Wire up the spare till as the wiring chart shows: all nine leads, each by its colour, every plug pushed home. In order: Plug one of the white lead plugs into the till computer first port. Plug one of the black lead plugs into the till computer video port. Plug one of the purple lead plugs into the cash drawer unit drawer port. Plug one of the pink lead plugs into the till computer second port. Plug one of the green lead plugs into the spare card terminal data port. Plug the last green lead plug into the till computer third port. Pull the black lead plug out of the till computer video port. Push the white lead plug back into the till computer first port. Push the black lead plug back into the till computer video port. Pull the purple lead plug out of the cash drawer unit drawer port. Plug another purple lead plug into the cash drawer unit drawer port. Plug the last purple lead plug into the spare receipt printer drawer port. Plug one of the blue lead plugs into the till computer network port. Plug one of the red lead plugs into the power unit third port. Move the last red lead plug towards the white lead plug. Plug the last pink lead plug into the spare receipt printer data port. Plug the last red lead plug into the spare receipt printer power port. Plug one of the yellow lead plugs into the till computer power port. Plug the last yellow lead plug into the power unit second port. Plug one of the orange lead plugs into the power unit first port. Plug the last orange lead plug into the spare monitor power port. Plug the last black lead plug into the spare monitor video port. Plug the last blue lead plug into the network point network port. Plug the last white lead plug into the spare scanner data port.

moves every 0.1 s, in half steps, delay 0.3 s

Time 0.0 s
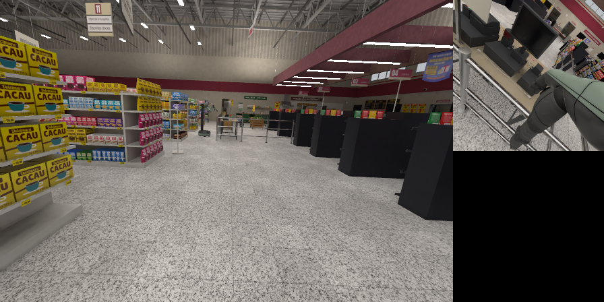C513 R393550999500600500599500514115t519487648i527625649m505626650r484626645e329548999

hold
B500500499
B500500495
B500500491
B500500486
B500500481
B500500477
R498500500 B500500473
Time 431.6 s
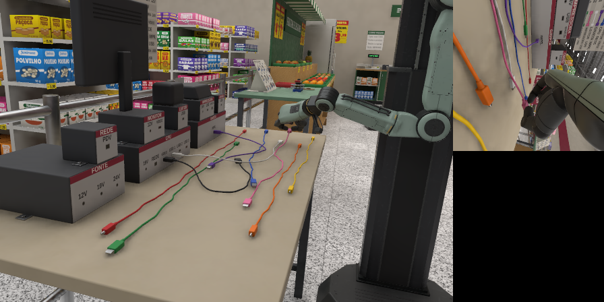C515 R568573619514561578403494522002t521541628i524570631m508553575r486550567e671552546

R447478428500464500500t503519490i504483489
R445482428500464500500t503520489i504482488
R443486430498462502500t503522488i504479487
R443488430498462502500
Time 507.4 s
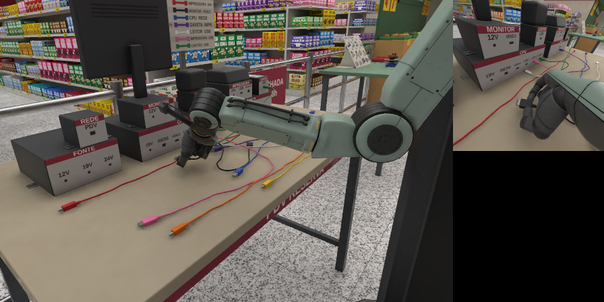C522 R466587444456588515529499596005t522538628i525572631m508554576r486551567e569547384

hold
hold
hold
Rt503519491i503481489
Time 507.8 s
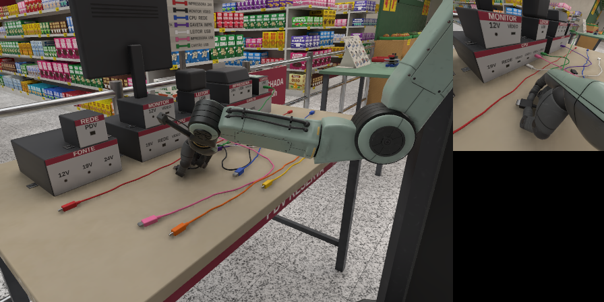C522 R466592442456588515529499596005t522538628i525572631m508554576r486551567e570547383

Rt501508497i501491496
R500500500t500499500i501500500
hold
Rt500499500i500501500
hold
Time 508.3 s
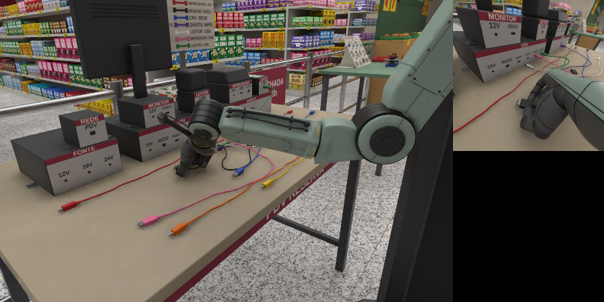C522 R466592442456588515529499596005t522538629i524572631m508554576r486551567e570547383

Rt501497500i500502499
Rt501493501i500507499m500499503r500499502
Rt501492500i499508498m500499507r500499506
Rt500493500i498507499m500499510r500497508
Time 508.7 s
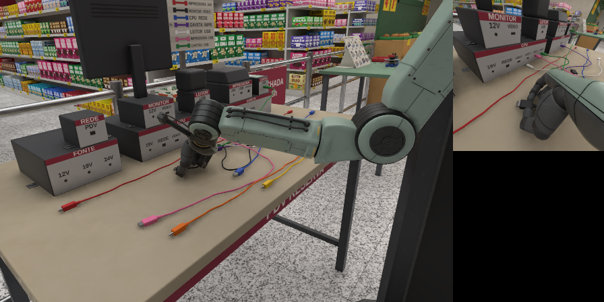C522 R466592442456588515529499596008t522537629i525574632m508554576r486551567e570547383

Ri498502500m500499508r500498508
Rt500502500i499499500m500500507r500499507
Rt500504499i500497499r500500504
R500492500t500508498i501494498m500501498r500501498
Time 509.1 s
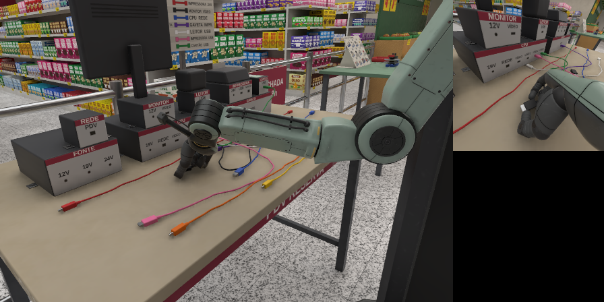C522 R466592442456588515529499596020t522529629i524582630m508552582r487550573e570547383

R500482500i501494498m500500496r500500496
R500474500
R502468499t500498502i499503502m500500504r500499503
R524466495t500497502
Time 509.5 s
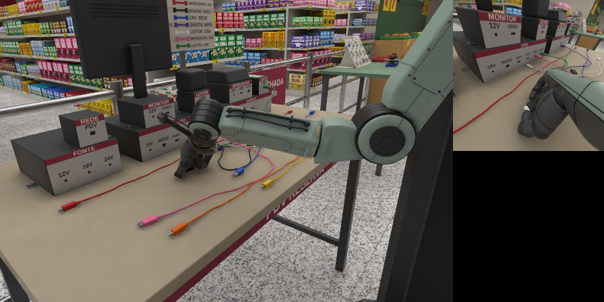C522 R466591442456588515529499596016t522531628i523580629m508552588r487549578e570547383

R553470490r500500504
R547480491
hold
hold
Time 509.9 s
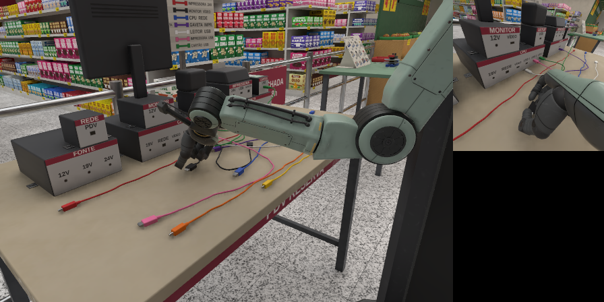C522 R468585442456588515529499596014t522533628i523579630m508552589r487548578e571548382

hold
R500500500
hold
R506492513500502500500t500503500i501497500
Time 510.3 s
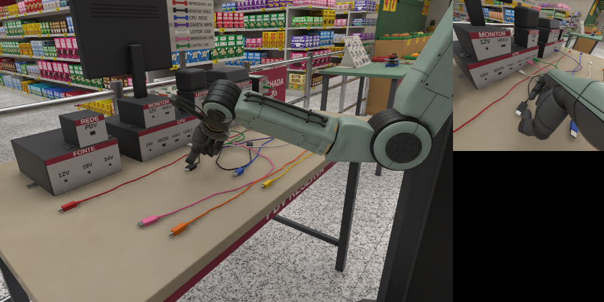C522 R474582440455588515529499596015t522532629i523580631m508552590r487548580e576550381

R516476546500510500500t500506500i501493500
R518468578500518500500t500509500i501490500
R511482595500524500500t500509500i500495500
R502500599502528499500t500504500
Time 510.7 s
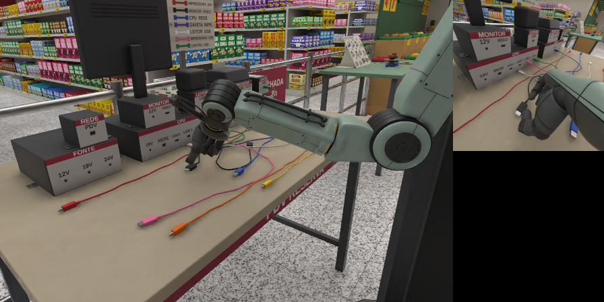C522 R475582442456588515530499595015t522533629i523580631m508552590r487548580e576550382

R495512598502530499500t500499498i501496498m500500499r500500499
R487520591502530499500t500494500i500499500m499500500r500500499
R482522578503526501500t500498500i500498500r500500501
R482524564503522501500t500503501r500500501
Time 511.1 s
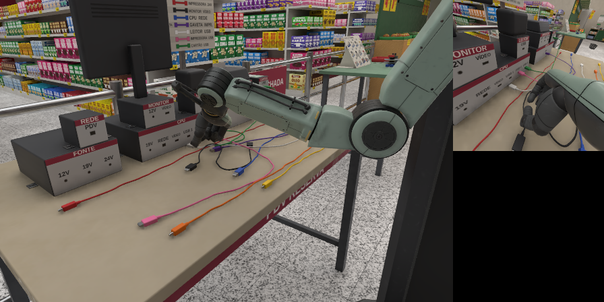C522 R477578462459588522546499589001t522542629i524572631m508552590r487548580e568546389

R481526552500518500500t500505500
R478524542500514500500t500505498i501495498m500500499r500500499
R481520529t501510494i502489494m501500496r500500496
R485516519t500501500i500499500m501500500r500500499
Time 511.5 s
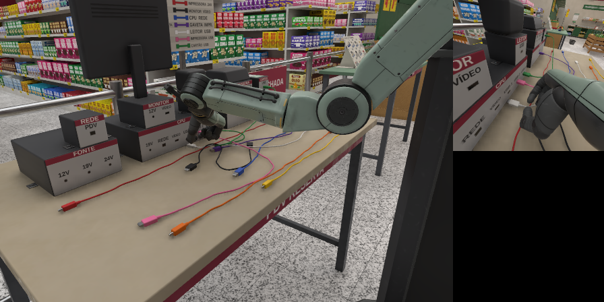C522 R473583480464588531563498578003t522539629i524570631m507552589r487548580e555536399

R493510508i499504502m500500502r500500501
hold
hold
hold
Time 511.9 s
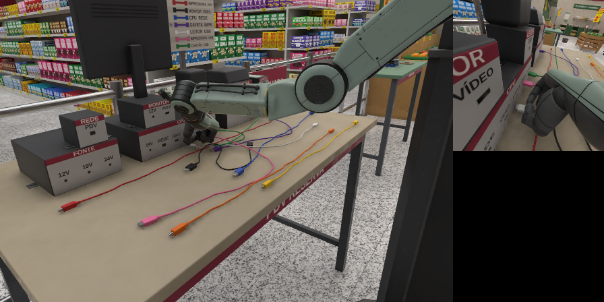C522 R469588487466588533567498574000t523547626i525563627m508552587r487548578e547527405

hold
R500504500
R500508500
R500508500
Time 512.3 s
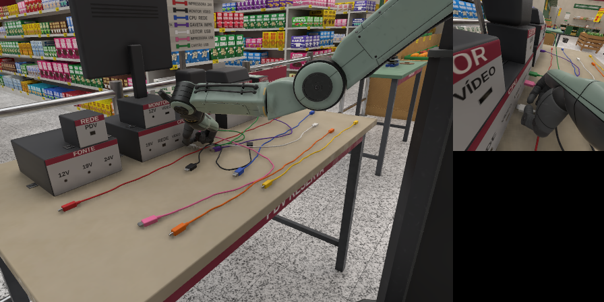C522 R469588488466588533567498574000t522544628i524569630m508552590r487548580e547527405

R499506498
R499508498
R500508500
R502510499
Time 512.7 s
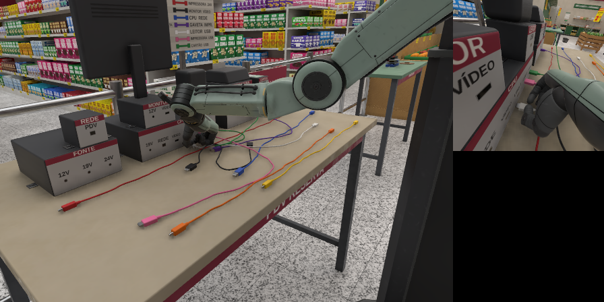C522 R469590488466588533567498574000t522544628i524569630m508552590r487548580e546526405

R502512499t499499502
Rt499498502
Ri500501501
hold
Rt498497503
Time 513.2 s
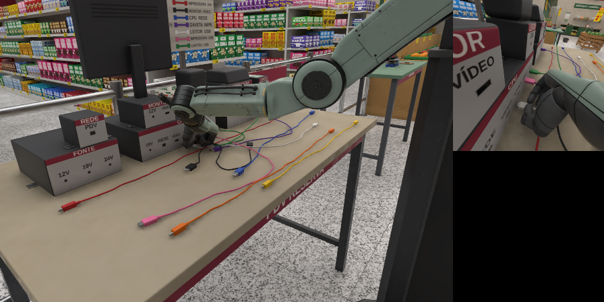C522 R469590487466588533567498574000t523545627i524569630m508552590r487548580e546526405

R501512497
R499512489
R497512479t497496503i499501501
R495512471t497495504
R497512470t499497502i499501502
R497512470t501501499
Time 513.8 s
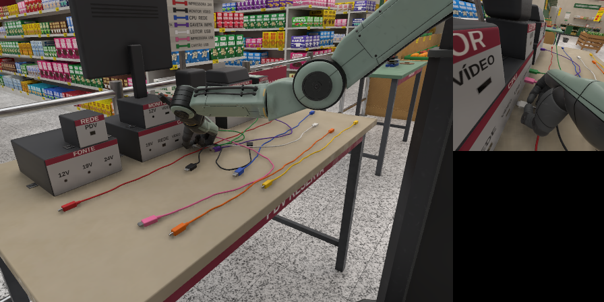C522 R468590486466588533567498574000t523546628i525569630m508552590r487548580e546526405

R495510471
R494508474t501502498
R494508474
R494504474
